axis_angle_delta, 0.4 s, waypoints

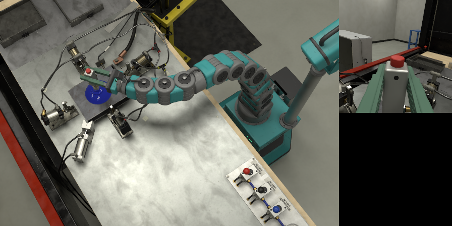R 693 -305 1048, 60 -80 -3, -80 -60 0, 30. Camera 802 502 2370, -19 -35 -92, -83 56 -4

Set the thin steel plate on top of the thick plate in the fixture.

position: -0.1 0.1 -0.7; rotation: 0.95 -0.29 -0.08 0.1; gripper: 0.0
